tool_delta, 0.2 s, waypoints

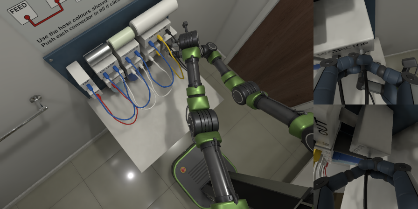R 105 887 575, -96 26 1, 23 83 50, 0, tips 0 -9 128, 12 -3 126, -12 14 131. L 126 791 596, -39 78 49, 90 19 40, 0, tips 0 7 128, 12 2 127, -12 -15 132. Base. Camera 991, 2 96 29, 100 -2 0

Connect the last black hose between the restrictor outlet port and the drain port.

R506501507500500500500t500513492i500494496m500479485 L507498506501504500500t500487493i500507494m500523483 B500500500
